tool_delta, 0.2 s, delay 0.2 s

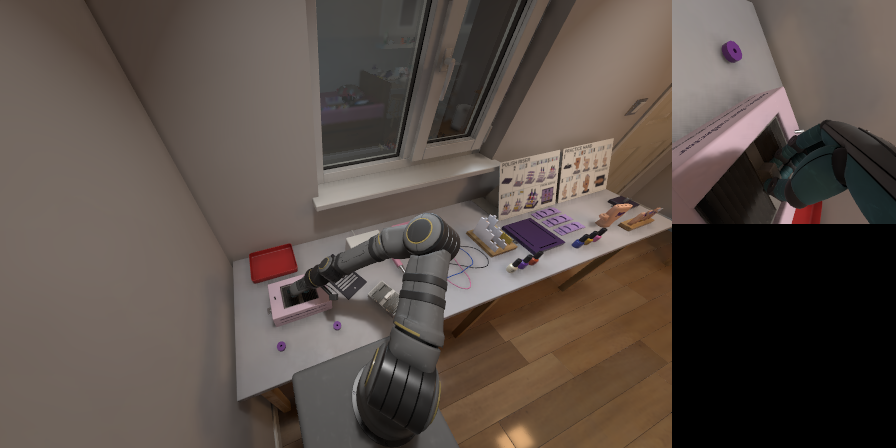R -133 741 411, -14 91 38, -94 0 -34, 7, tips 13 30 104, 20 49 105, 5 49 106. Base. Camera 818, 0 70 72, 100 0 0

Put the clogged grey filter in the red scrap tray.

R484500465500500500493t502518493i498491497m499490495 B500500500
